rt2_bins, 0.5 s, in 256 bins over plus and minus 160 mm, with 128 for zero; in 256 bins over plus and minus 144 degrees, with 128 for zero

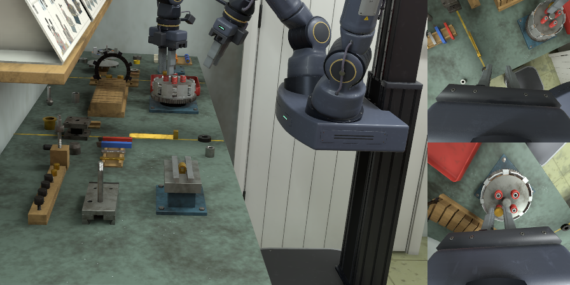R 532 -12 111, 0 -1 -100, -72 69 0, 19. L 429 238 194, 36 -22 -91, -51 -86 1, 30. Base. Camera 606 1759 507, -12 -94 -33, -99 11 7

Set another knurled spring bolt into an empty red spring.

0 129 125 141 127 128 130 175 128 128 128 128 128 128 186 128 128 128
